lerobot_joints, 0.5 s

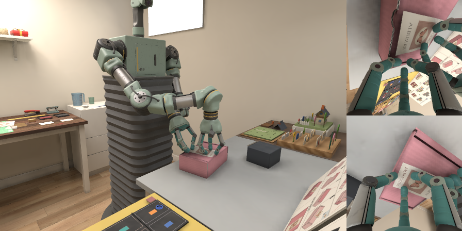R joints 50 3 -49 66 83 -119 -104, 550 -10 887, -2 11 -99, -99 -15 0, 34, tips 0 -25 147, 21 13 146, -22 13 147. L joints 24 -5 -55 98 24 -111 -35, 485 -84 896, 61 -6 -79, 48 82 31, 14, tips 0 15 146, 13 -8 146, -13 -8 147. Torso joints 490. Base. Camera 1034 -722 1236, -69 69 -22, 70 71 1
{"right_j1.pos": 50.4, "right_j2.pos": 2.7, "right_j3.pos": -49.2, "right_j4.pos": 66.0, "right_j5.pos": 83.3, "right_j6.pos": -119.4, "right_j7.pos": -104.1, "right_grip.pos": 24, "right_thumb_x.pos": 0.0, "right_thumb_y.pos": -25.1, "right_thumb_z.pos": 146.9, "right_index_x.pos": 21.5, "right_index_y.pos": 12.7, "right_index_z.pos": 146.1, "right_middle_x.pos": -22.0, "right_middle_y.pos": 12.5, "right_middle_z.pos": 146.5, "left_j1.pos": 24.3, "left_j2.pos": -5.2, "left_j3.pos": -55.3, "left_j4.pos": 97.9, "left_j5.pos": 24.2, "left_j6.pos": -111.4, "left_j7.pos": -35.1, "left_grip.pos": 10, "left_thumb_x.pos": 0.0, "left_thumb_y.pos": 14.7, "left_thumb_z.pos": 146.3, "left_index_x.pos": 13.4, "left_index_y.pos": -7.6, "left_index_z.pos": 146.5, "left_middle_x.pos": -13.4, "left_middle_y.pos": -7.9, "left_middle_z.pos": 146.8, "t1.pos": 489.5, "forward.pos": 0.0, "left.pos": 0.0, "turn_left.pos": 0.0}

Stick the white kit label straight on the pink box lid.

{"right_j1.pos": 50.2, "right_j2.pos": 2.8, "right_j3.pos": -49.1, "right_j4.pos": 65.9, "right_j5.pos": 83.1, "right_j6.pos": -118.9, "right_j7.pos": -104.6, "right_grip.pos": 26, "right_thumb_x.pos": 0.0, "right_thumb_y.pos": -25.2, "right_thumb_z.pos": 146.8, "right_index_x.pos": 24.7, "right_index_y.pos": 11.8, "right_index_z.pos": 148.3, "right_middle_x.pos": -21.4, "right_middle_y.pos": 12.2, "right_middle_z.pos": 146.5, "left_j1.pos": 24.0, "left_j2.pos": -4.1, "left_j3.pos": -55.2, "left_j4.pos": 98.7, "left_j5.pos": 24.4, "left_j6.pos": -110.8, "left_j7.pos": -35.4, "left_grip.pos": 10, "left_thumb_x.pos": 0.0, "left_thumb_y.pos": 15.4, "left_thumb_z.pos": 146.8, "left_index_x.pos": 13.6, "left_index_y.pos": -7.7, "left_index_z.pos": 147.0, "left_middle_x.pos": -13.7, "left_middle_y.pos": -7.6, "left_middle_z.pos": 146.8, "t1.pos": 489.4, "forward.pos": 0.0, "left.pos": 0.0, "turn_left.pos": 0.0}
